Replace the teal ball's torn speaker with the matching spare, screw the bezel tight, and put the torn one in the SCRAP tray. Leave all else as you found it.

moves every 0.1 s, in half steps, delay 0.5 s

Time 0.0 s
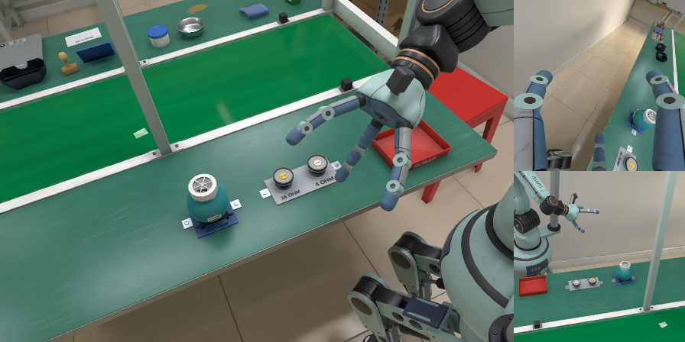C551 R522599329437551441443521579142t500418647i571541647m429541647e626521332

hold
B500502500
B498508500
B497516500
B495523500
B494528500
B494530500
B494531500
B494530500
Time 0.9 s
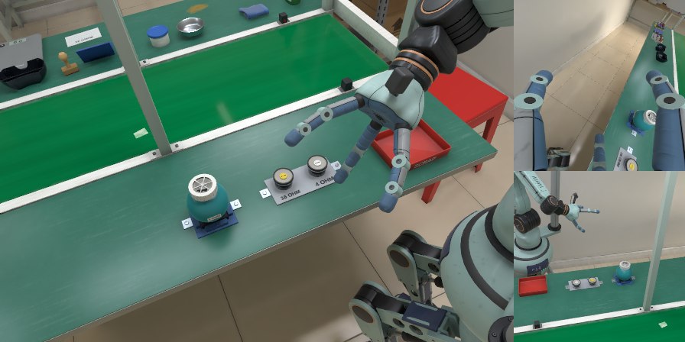C551 R521599328437551441443522579142t500418647i571541647m429541647e625521330

B494527500
B495522500
B497515500
B499508500
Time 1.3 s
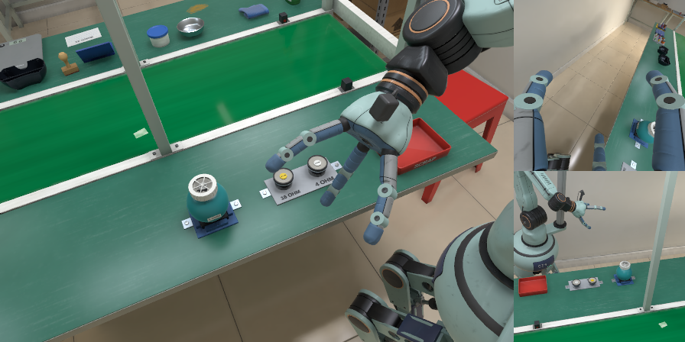C551 R514599316437551441443521579142t500418647i571541647m429541647e619521321

hold
hold
hold
hold
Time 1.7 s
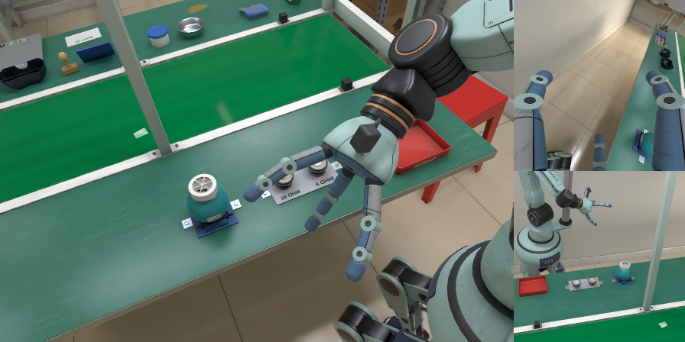C551 R508600307437551441443521579142t500418647i571541647m429541647e612521310

R498500500500500498500t500501500i499500500m501500500
R495500506493504491500t500512500i490494500m510494500
R487502515486512477500
R473506530476520460500t500511499i491495499m509495499
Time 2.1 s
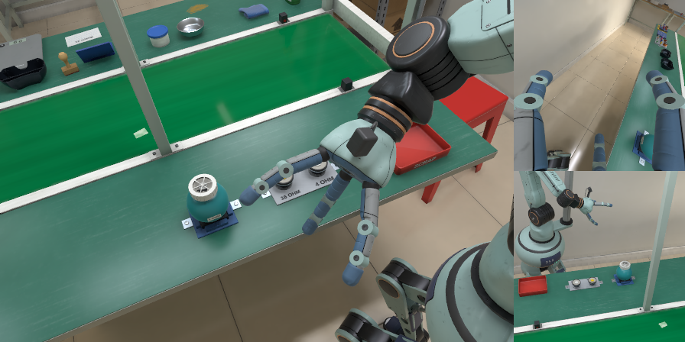C551 R508599306437551441443521579142t500418647i571541647m429541647e611521309

R460508544471528442500t500507499i493496499m507496499
R447512559474532434500t500506500i496498500m504498500
R438518570482534431500t500500501i499499500m501499500
R432524576490538431500t500503502i487493501m513493501
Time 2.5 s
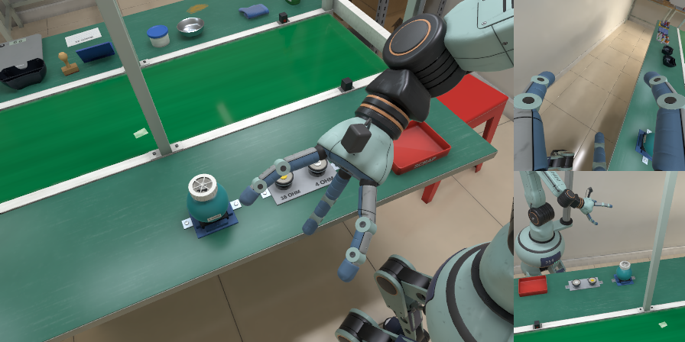C551 R507600307439552441446527580134t500425647i565538647m435538647e610521309

R430526576496542430500t500499500i498499500m502499500
R430532574500548434500t500503500i494497501m506497501
R432536572507552439500t500501499i505503500m495503500
R434540570513556445500i504502499m496502499
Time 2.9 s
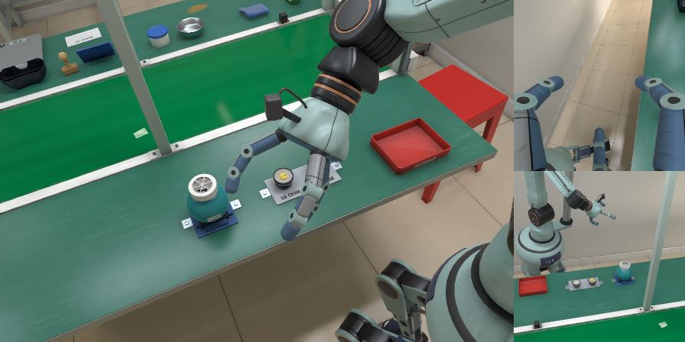C551 R498602318452565441483559579115t500435647i557533647m443533647e597520317

R436546568520560448500i504502499
R439554563524564456500
R443560559527568462500
R450566552529570469500
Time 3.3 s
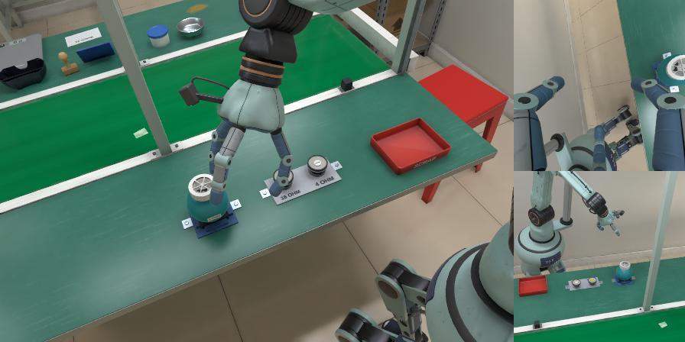C551 R484609335474583451539556573106t500436647i551530647m448530647e574523329

R456572546530572475500
R467566533527564486500
R478560522521554492500
R489542511514532497500
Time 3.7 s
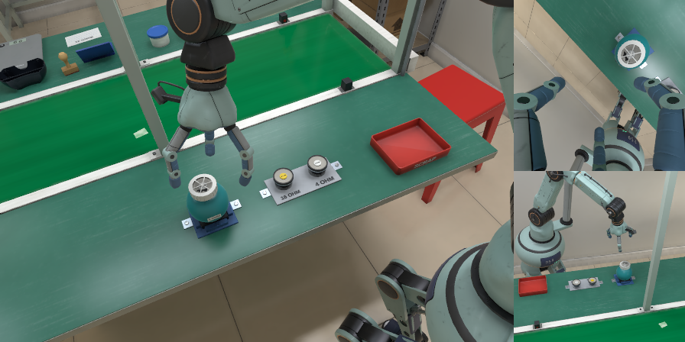C551 R471620351490596472584523550112t500436647i555532647m445532646e555532336

R494526504508512499500
R498512500
hold
R500500500500500500500
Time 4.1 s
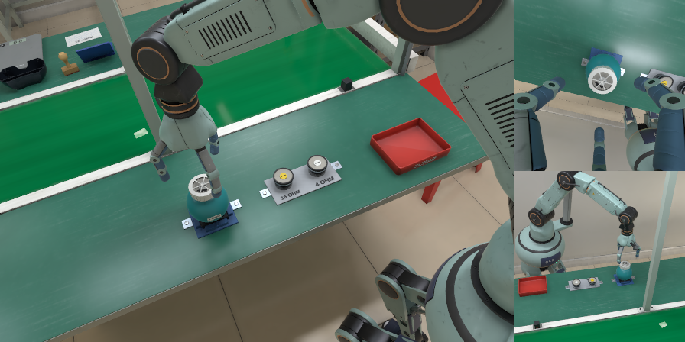C551 R463635362499600495600501505112t500436647i556532647m444532646e541541338

hold
R500502500t500508500i495497500m506497500
R502514502t500514500i489494500m511494500
R504528504t500512500i489494500m511494500
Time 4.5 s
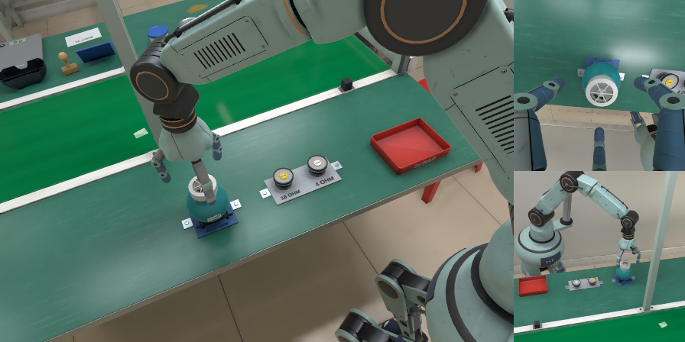C551 R462640363500600500600500495112t500436647i556532647m444532646e537544338

R504534504500502500500i489494500m511493500
R504530504i490494500m511494500
R502520502t500502500i490494500m511494500
R500510500t500505500i490494500m510494500
Rt500511500i490494500m510494500
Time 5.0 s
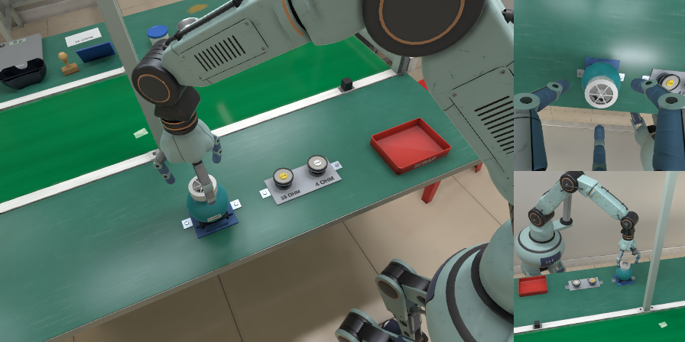C551 R462642363500600500600500495095t500446647i549528647m451528646e537544338

Rt500512500i491495500m504498500
Rt500512500i496497500m504498500
R500500500500498500500t500502499i497498499m503498499
R500500500500486500500t500509497i485491495m516491495
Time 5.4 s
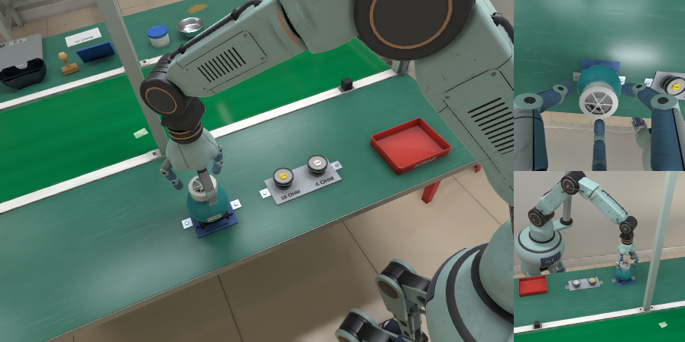C551 R462648364500600500600500494074t500450647i537522647m463521646e535546339

R500500500500470500500t500520492i471483485m529483486
R500500500500438500500t500529488i463479478m537480478
R500500500500408500500
R500498500500394500500i465480479m536481479
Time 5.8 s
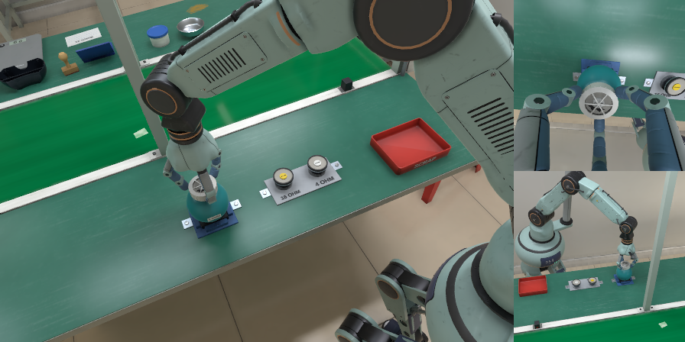C551 R462648364500600500600500494055t500463647i530517647m469518647e535546339

R498498498500394502500t500527489
R498498498500392502500
R500498500500392500500
R500500500500392500500
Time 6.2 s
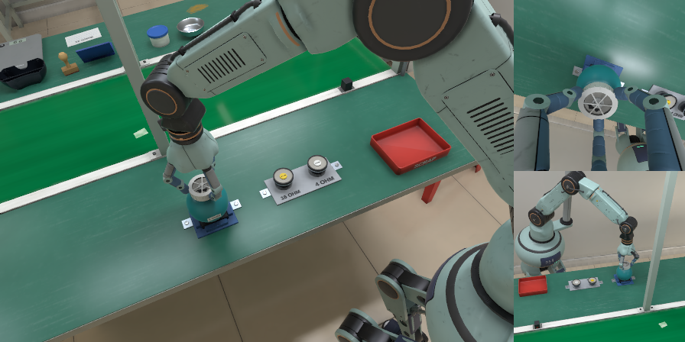C551 R463648364500600500596500529051t500465646i528516646m471516646e535546339

R500500500500394502500
R502498498500392500500
R502500498500392500500
R500500500500392500500
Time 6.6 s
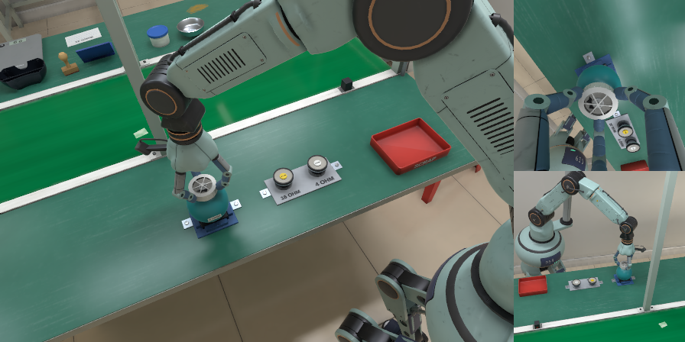C551 R462648364500600500545500589051t500465645i528516646m471516646e535546339

R502500500500392500500
R502500500500392500500
R502500500500394500500
R500500500500392498500
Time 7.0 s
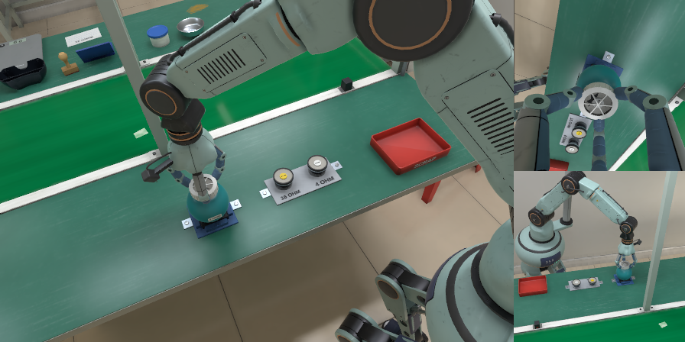C551 R462648364500600501467500594051t500465645i528516646m471516645e535546339

R500500500500390498500
R500500500500392500500
R502500500500392500500
R502500502500392500500
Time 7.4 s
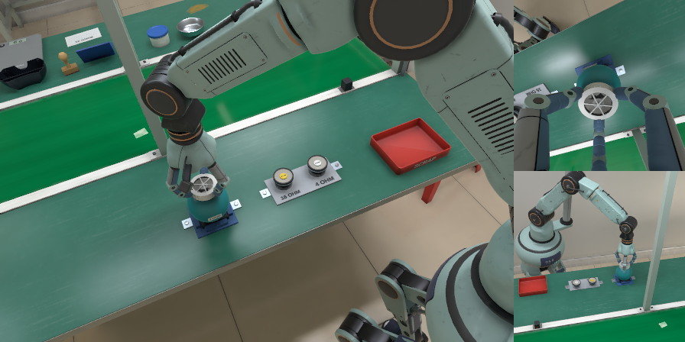C551 R462648364500600500409499541051t500465645i528516646m471516646e535546339

R500500502500392500500
R500500502502394500500
R500500500502394500500
R500500500502392500500
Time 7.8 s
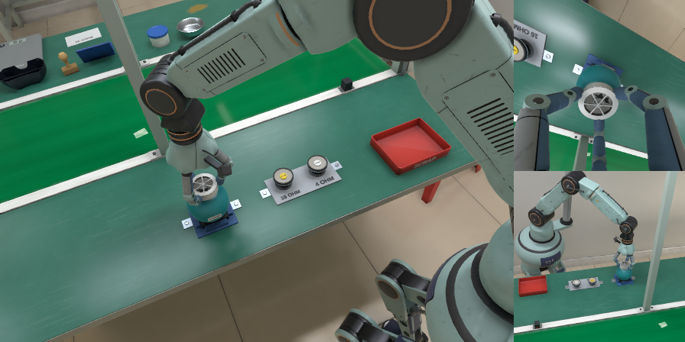C551 R462648363500600500408500462051t500465645i528516646m471516645e535546339

R500500502500392500500
R500500502500392500500
R500500500502390502500
R500500500502392502500
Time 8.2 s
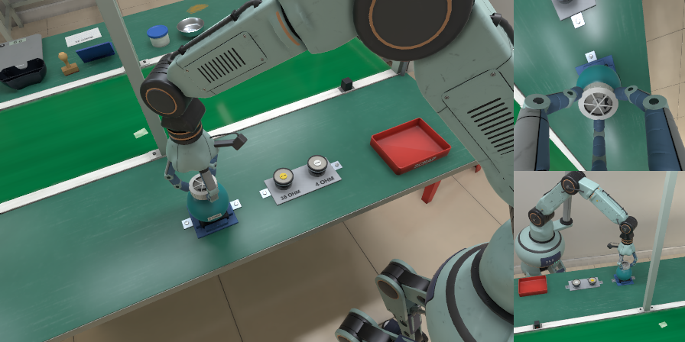C551 R462648364500600500464500407051t500465645i528516646m471516646e535546339

R498500500500402500500
R498500500500438500500
R498500500500478502500
hold
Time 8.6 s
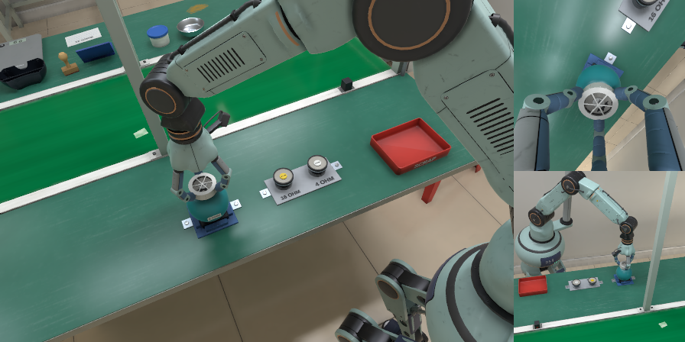C551 R462648364500600500543499410051t500465645i528516646m471516645e535546339

R500500500500500500500
Rt500526490i466479479m536481479
Rt500520493i473483486m529485486
R500500500500502500500t500507498i490494497m511494497
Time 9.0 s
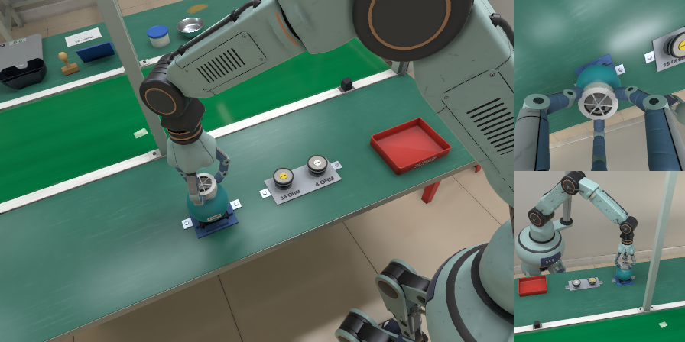C551 R462648364500600500585500448051t500465645i528516646m471516646e535546339

R500498500500504500500t500499500i500501500m499500500
R500498502500506500500t500497500i502502500m497501500
R500500502500514500500t500496500i503503500m496502500
R500500500500550500500i502502500
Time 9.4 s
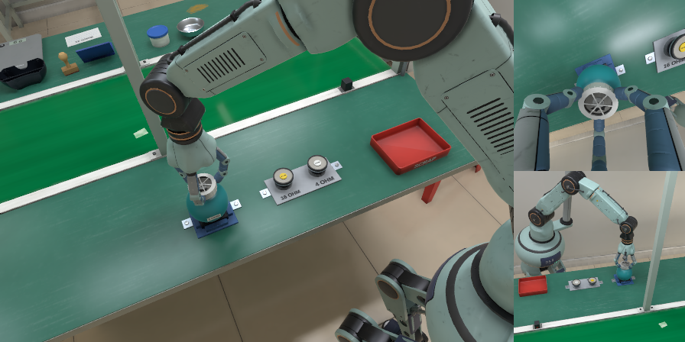C551 R462648364500600500586499449051t500465645i528516646m471516646e535546339

R500500500500588500500t500499500
R500500500500606500500t500501500i503502500m498501500
R500500500500608500500t500500501i504502500m498502500
R500500500500610500500t500499501m498502500
